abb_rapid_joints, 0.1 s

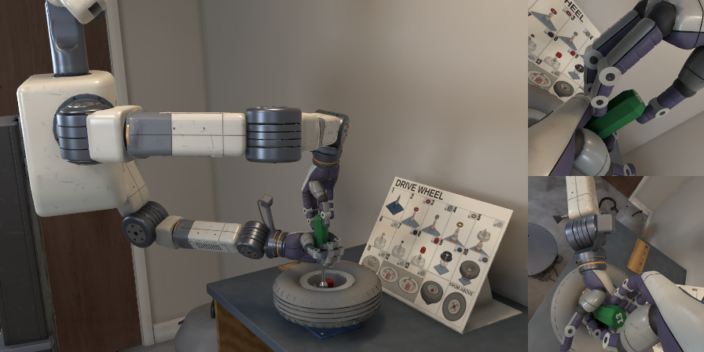R joints 89 30 -97 86 101 -69 -42, 549 -99 1106, 3 -34 -94, -9 93 -34, 40, tips 15 19 124, 21 74 125, 4 74 126, -13 74 121, -28 76 109. L joints 17 3 -45 82 -25 -7 130, 565 -157 1052, 23 -97 -3, -97 -23 6, 10, tips 15 -7 125, 19 -32 83, 6 -33 82, -9 -30 79, -18 -32 71. Torso joints 878. Base. Camera 85 -1429 1562, 24 94 -24, 96 -26 -6
T_ROB_R: MoveAbsJ [88.7,30.2,-97.3,86.0,101.0,-69.5,-42.4], vmax, fine, tool0;
T_ROB_R: g_MoveTo 39.7;
T_ROB_R: Set_thumb [14.9,19.5,123.9];
T_ROB_R: Set_index [20.9,74.3,125.4];
T_ROB_R: Set_middle [4.1,74.0,125.7];
T_ROB_R: Set_ring [-12.6,74.3,121.5];
T_ROB_R: Set_little [-27.6,76.1,109.0];
T_ROB_L: MoveAbsJ [17.0,2.6,-44.9,81.6,-24.7,-6.7,130.0], vmax, fine, tool0;
T_ROB_L: g_MoveTo 10.3;
T_ROB_L: Set_thumb [15.0,-7.1,124.7];
T_ROB_L: Set_index [19.4,-31.6,82.9];
T_ROB_L: Set_middle [5.5,-33.2,82.5];
T_ROB_L: Set_ring [-9.1,-30.4,79.0];
T_ROB_L: Set_little [-18.4,-32.1,71.3];
Set_torso [878.4];
Set_base [0.0,0.0,0.0];

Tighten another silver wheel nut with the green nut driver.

T_ROB_R: MoveAbsJ [87.2,27.1,-95.3,81.7,104.8,-78.3,-73.9], vmax, fine, tool0;
T_ROB_R: Set_thumb [14.9,20.0,124.0];
T_ROB_R: Set_index [20.9,74.1,125.4];
T_ROB_R: Set_middle [4.1,73.9,125.7];
T_ROB_R: Set_ring [-12.6,73.6,121.5];
T_ROB_R: Set_little [-27.6,75.4,109.0];
T_ROB_L: MoveAbsJ [16.8,2.5,-44.7,81.3,-24.9,-6.3,129.9], vmax, fine, tool0;
T_ROB_L: g_MoveTo 9.9;
T_ROB_L: Set_thumb [15.0,-7.3,125.0];
T_ROB_L: Set_index [19.9,-31.7,82.7];
T_ROB_L: Set_middle [5.5,-32.8,82.2];
T_ROB_L: Set_ring [-9.1,-30.5,78.6];
T_ROB_L: Set_little [-17.6,-32.2,72.1];
Set_torso [880.6];
Set_base [-0.1,0.0,0.0];
